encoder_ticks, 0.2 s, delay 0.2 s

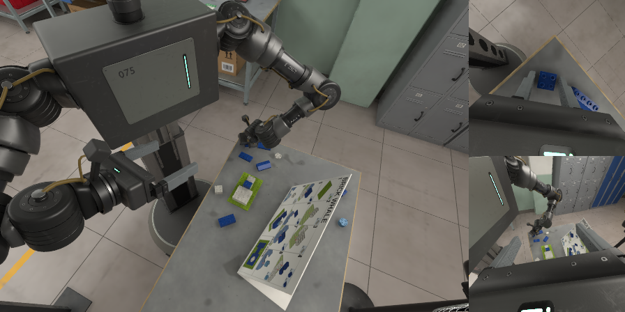R joints 60 46 -31 140 -55 25 -99, 338 -80 1329, -19 93 -31, 94 26 22, 110. L joints 51 43 -125 120 -66 -34 144, 103 351 819, -40 19 -90, 43 90 0, 46. Torso joints 893. Base. Camera 620 -146 1715, -45 36 -82, 60 80 3
2726,2569,1698,3636,1423,2331,917,110,2628,2534,621,3416,1298,1657,3690,46,893,0,0,2048

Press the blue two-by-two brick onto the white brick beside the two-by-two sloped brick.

2726,2570,1698,3635,1423,2331,917,110,2628,2536,623,3415,1300,1658,3688,6,893,0,0,2048
